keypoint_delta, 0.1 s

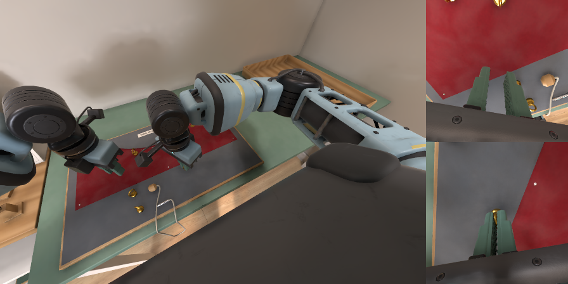R -86 397 206, 1 100 -1, -83 1 56, 4. L -274 364 174, -1 100 2, 98 1 -18, 21. Base. Camera 447, 0 80 60, 100 0 0

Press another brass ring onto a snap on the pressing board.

R500475511494499501505499500 L501502447498500493501500503 B500500500
